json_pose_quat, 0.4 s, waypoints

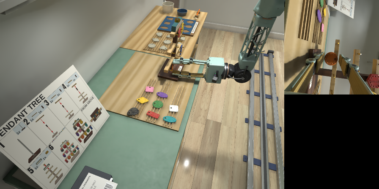R 860 -292 941, 93 36 -5, 6 -1 100, 60. Base. Camera 479 644 1656, 40 -61 -68, -84 -55 0
{"arm": {"position": [0.860, -0.292, 0.941], "rotation": [0.382, 0.418, 0.593, 0.573], "gripper": 0.060}, "base": [0.000, 0.000, 0.000]}

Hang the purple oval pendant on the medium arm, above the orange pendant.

{"arm": {"position": [0.847, -0.295, 0.944], "rotation": [0.371, 0.422, 0.597, 0.572]}}
